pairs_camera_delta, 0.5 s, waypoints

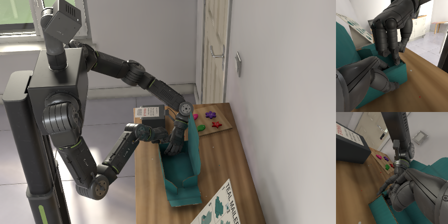R -25 134 2008, 23 67 71, 76 -58 30, 0, tips 17 37 67, 15 40 104, 5 36 62, -9 33 55, -19 33 50. L -6 172 2043, -46 76 46, -6 -54 84, 12, tips 12 -27 105, 18 -51 105, 3 -51 105, -10 -52 102, -24 -53 92. Base. Camera 1397, -2 -80 -60

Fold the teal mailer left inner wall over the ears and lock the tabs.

R: position x=+3 y=+16 z=+10 rotation rx=-1.5 ry=-0.8 rz=+1.0 index index_x=+0 index_y=-2 index_z=-1 middle middle_x=+0 middle_y=+0 middle_z=+0 ring ring_x=+0 ring_y=+0 ring_z=+0 little little_x=+0 little_y=+0 little_z=+1 | L: position x=+3 y=-5 z=+0 rotation rx=-0.7 ry=-0.8 rz=+1.0 grip=-10 thumb thumb_x=+1 thumb_y=-10 thumb_z=-3 index index_x=+0 index_y=+8 index_z=-2 middle middle_x=+0 middle_y=+6 middle_z=-1 ring ring_x=+0 ring_y=+9 ring_z=+0 little little_x=+1 little_y=+9 little_z=+0
